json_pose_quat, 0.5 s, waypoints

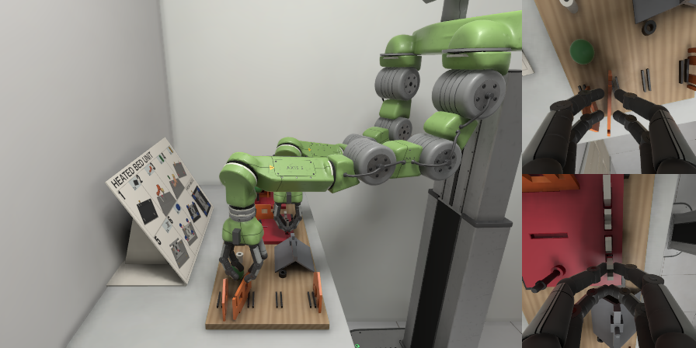R 488 25 70, 0 0 -100, -100 4 0, 2, tips 18 -7 147, 18 11 147, -18 4 146, -18 -6 145. L 624 315 103, 0 0 -100, -95 30 0, 13, tips 18 15 147, 18 -15 147, -18 -15 147, -18 14 147. Base. Camera 596 977 582, -2 -94 -33, -100 2 -1
{"right": {"position": [0.488, 0.025, 0.070], "rotation": [0.002, 0.695, -0.719, 0.000], "gripper": 0.002, "thumb": [0.018, -0.007, 0.147], "index": [0.018, 0.011, 0.147], "middle": [-0.018, 0.004, 0.146], "ring": [-0.018, -0.006, 0.145]}, "left": {"position": [0.624, 0.315, 0.103], "rotation": [0.001, -0.590, 0.807, 0.002], "gripper": 0.013, "thumb": [0.018, 0.015, 0.147], "index": [0.018, -0.015, 0.147], "middle": [-0.018, -0.015, 0.147], "ring": [-0.018, 0.014, 0.147]}, "base": [0.000, 0.000, 0.000]}

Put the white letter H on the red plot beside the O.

{"right": {"position": [0.489, 0.024, 0.058], "gripper": 0.000, "thumb": [0.018, 0.015, 0.134], "index": [0.018, -0.022, 0.128], "middle": [-0.018, -0.023, 0.129], "ring": [-0.018, 0.022, 0.128]}, "left": {"thumb": [0.018, 0.014, 0.146]}}
